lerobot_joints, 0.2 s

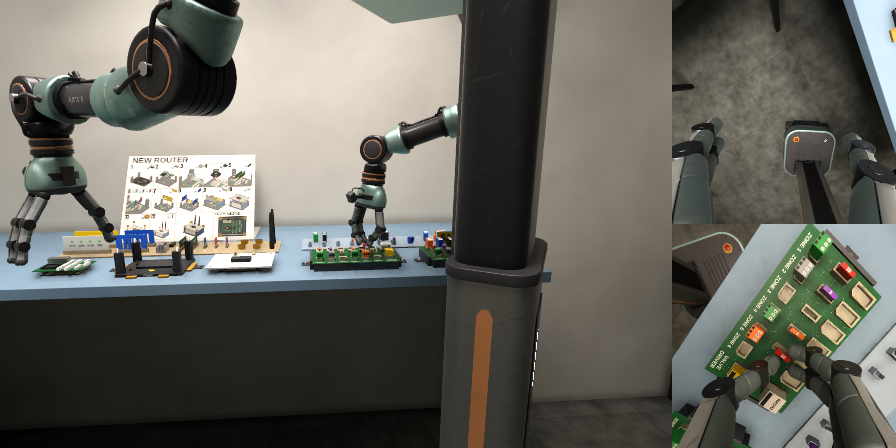R joints -32 25 104 25 -65 21, 257 -342 61, 10 5 -99, 96 -28 9, 8, tips 0 -13 145, 12 12 147, -12 12 146. L joints 24 0 69 0 -93 90, 545 238 155, 0 0 -100, 0 -100 0, 126, tips 0 75 145, 12 -74 147, -12 -74 147. Torso joints 937. Base. Camera -186 606 334, 48 -85 -21, -87 -49 -1
{"right_j1.pos": -31.7, "right_j2.pos": 24.9, "right_j3.pos": 103.8, "right_j4.pos": 24.7, "right_j5.pos": -64.7, "right_j6.pos": 21.3, "right_grip.pos": 6, "right_thumb_x.pos": 0.0, "right_thumb_y.pos": -12.9, "right_thumb_z.pos": 145.5, "right_index_x.pos": 11.5, "right_index_y.pos": 12.4, "right_index_z.pos": 147.2, "right_middle_x.pos": -11.5, "right_middle_y.pos": 11.6, "right_middle_z.pos": 146.2, "left_j1.pos": 23.8, "left_j2.pos": 0.0, "left_j3.pos": 68.9, "left_j4.pos": -0.1, "left_j5.pos": -92.8, "left_j6.pos": 90.0, "left_grip.pos": 100, "left_thumb_x.pos": 0.0, "left_thumb_y.pos": 75.1, "left_thumb_z.pos": 145.4, "left_index_x.pos": 11.5, "left_index_y.pos": -74.1, "left_index_z.pos": 146.5, "left_middle_x.pos": -11.5, "left_middle_y.pos": -74.1, "left_middle_z.pos": 146.5, "t1.pos": 936.9, "forward.pos": 0.0, "left.pos": 0.0, "turn_left.pos": 0.0}

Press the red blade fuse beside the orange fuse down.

{"right_j1.pos": -31.6, "right_j2.pos": 24.5, "right_j3.pos": 103.8, "right_j4.pos": 24.0, "right_j5.pos": -64.9, "right_j6.pos": 21.7, "right_grip.pos": 6, "right_thumb_x.pos": 0.0, "right_thumb_y.pos": -12.9, "right_thumb_z.pos": 145.5, "right_index_x.pos": 11.5, "right_index_y.pos": 11.8, "right_index_z.pos": 147.1, "right_middle_x.pos": -11.5, "right_middle_y.pos": 11.7, "right_middle_z.pos": 146.1, "left_j1.pos": 23.8, "left_j2.pos": 0.0, "left_j3.pos": 68.9, "left_j4.pos": -0.1, "left_j5.pos": -92.8, "left_j6.pos": 90.0, "left_grip.pos": 100, "left_thumb_x.pos": 0.0, "left_thumb_y.pos": 75.2, "left_thumb_z.pos": 145.4, "left_index_x.pos": 11.5, "left_index_y.pos": -74.1, "left_index_z.pos": 146.5, "left_middle_x.pos": -11.5, "left_middle_y.pos": -74.1, "left_middle_z.pos": 146.5, "t1.pos": 936.9, "forward.pos": 0.0, "left.pos": 0.1, "turn_left.pos": 0.0}
